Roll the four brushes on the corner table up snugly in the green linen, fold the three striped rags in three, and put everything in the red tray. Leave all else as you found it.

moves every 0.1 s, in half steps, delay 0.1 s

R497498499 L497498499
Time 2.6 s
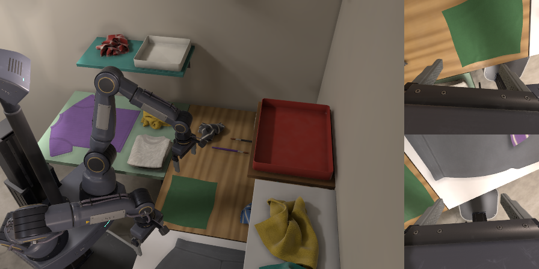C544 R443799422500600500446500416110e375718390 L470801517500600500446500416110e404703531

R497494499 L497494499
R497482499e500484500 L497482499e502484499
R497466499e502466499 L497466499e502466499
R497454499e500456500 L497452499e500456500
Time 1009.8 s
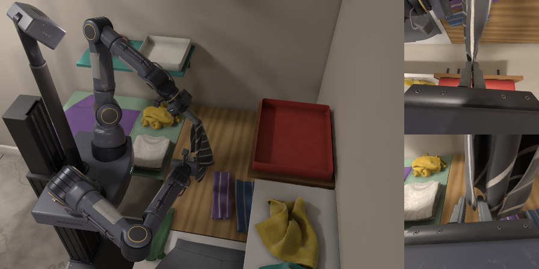C544 R476803525517545588598500481022e438765401 L485748523563574478534500594002e388678580

hold
R498500501500502500496
hold
hold
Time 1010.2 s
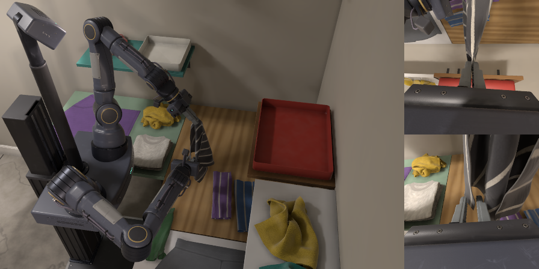C544 R476803525517545588598500481018e438765401 L485748523563574478534500594002e388678580

hold
R499498498499500498496
hold
hold
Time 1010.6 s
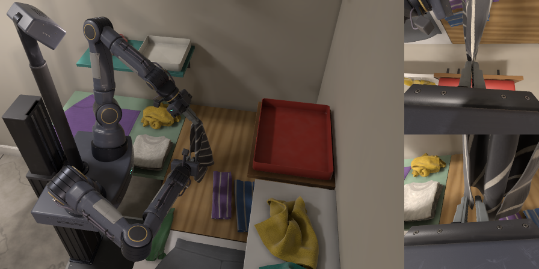C544 R476803525518545588598499481014e438764401 L485748523563574478534500594002e388678580

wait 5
R498498501500500500497
hold
R498498501500500500496
hold
hold
hold
hold
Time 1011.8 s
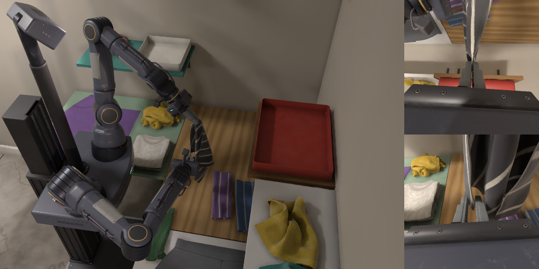C544 R476803525518545588598499481013e439764402 L485748523563574478534500594002e388678580

R497500499500500500497
hold
R497498499500500500506
hold
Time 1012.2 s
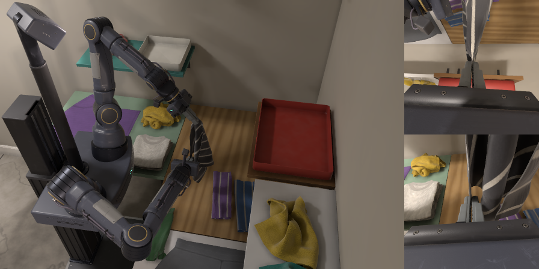C544 R476803525518545588598500481003e438764401 L485748523563574478534500594002e388678580

hold
hold
R500500500500500500497
hold
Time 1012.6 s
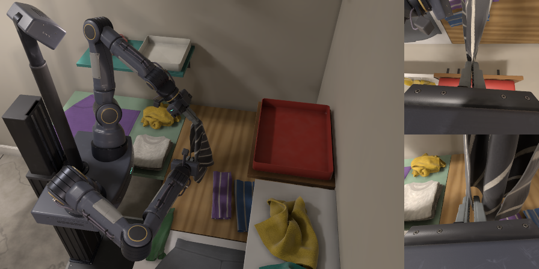C544 R476803525518545588598500481008e438764401 L485748523563574478534500594002e388678580

hold
hold
hold
R497498499500500500505
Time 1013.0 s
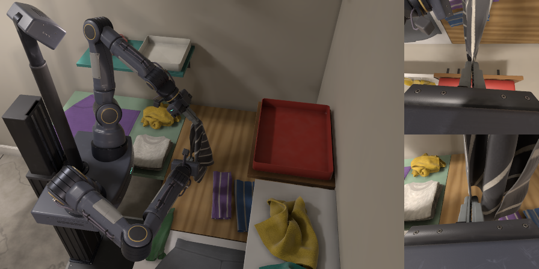C544 R476803525517545588598500481002e438765401 L485748523563574478534500594002e388678580

R497498499500500500497
hold
hold
R498498501500500500506
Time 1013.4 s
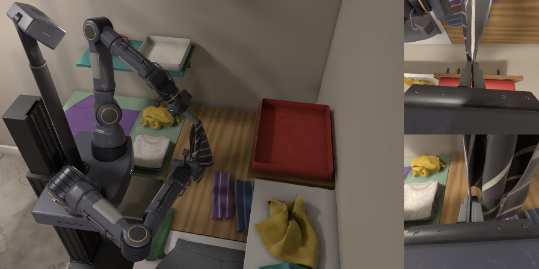C544 R476803525517545588598500481002e438765401 L485748523563574478534500594002e388678580

hold
hold
hold
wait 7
R496496493496500500500 L497500507500488504500
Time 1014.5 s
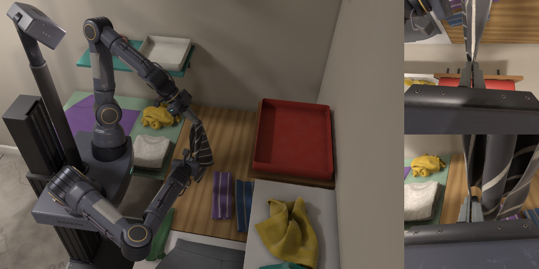C544 R476803525517545587598500481002e438764401 L485748523563574478534500594002e388678580

R494492487489500502500 L497502514501474509500
R494490483488500503500 L498502520502466511500
R493490481488500503500 L499500522501466509500
R493488481488498503500 L499500522499466510500
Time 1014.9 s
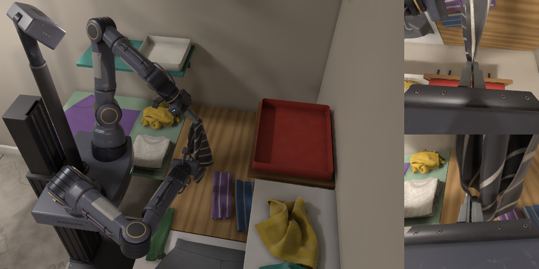C544 R476802523517550585598500480002e438758401 L484749525561578488519501598002e392679581

R492486479488498503500 L497502523500466512500
R492486479489500502500 L498504524502466511500
R492486479489500502500 L498504524502466511500
R492484479487500501500 L496506524500466512500
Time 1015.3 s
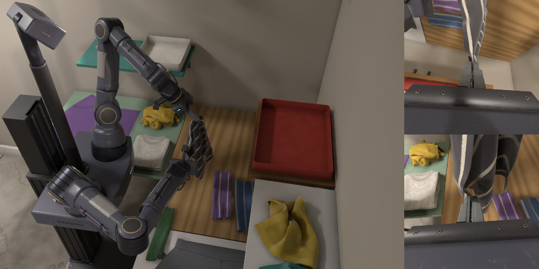C544 R474800518516558580598500481002e437751400 L485749530556583502494502600002e399680583

R493484481487500501500 L496506524500466512500e545512508
R495482484485500502500e497470502 L496506524497468511500
R495480484481500504500e498462508 L497506525494468513500
R495478484481500504500 L496508524491468512500
